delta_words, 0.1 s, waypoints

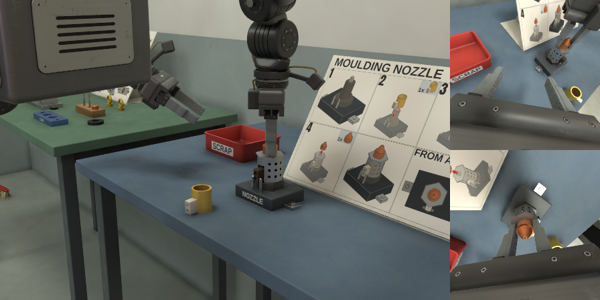R 89 285 983, 0 100 0, -9 0 -100, 28. L -66 247 1117, 81 58 -10, -12 -1 -99, 78. Base. Camera 395, 0 28 96, 100 1 0

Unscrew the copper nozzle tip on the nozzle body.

R left 1 down 1 away 1 ccw 26 open 10 L left 1 away 1 tipaway 0 B501500501
